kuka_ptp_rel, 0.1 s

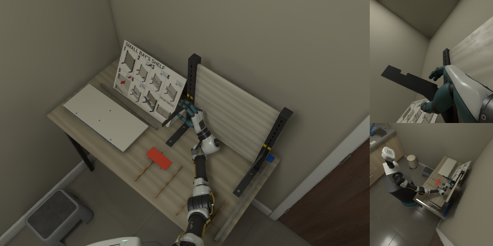R joints 40 27 43 -14 58 64, 664 -409 234, 87 49 2, 9 -20 98, 68, tips 15 5 125, 24 86 126, 6 90 125, -10 41 59, -22 40 53. Torso joints 278. Base. Camera -68 -132 1410, 48 -20 -86, -36 -93 2

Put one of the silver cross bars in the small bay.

PTP_REL {A1 -0.74, A2 0.37, A3 0.86, A4 0.45, A5 -0.18, A6 0.10}
GRIP(67.7)
SET_ring({ring_x 0.6, ring_y -1.4, ring_z 2.7})
SET_little({little_x 0.5, little_y -0.5, little_z 1.7})
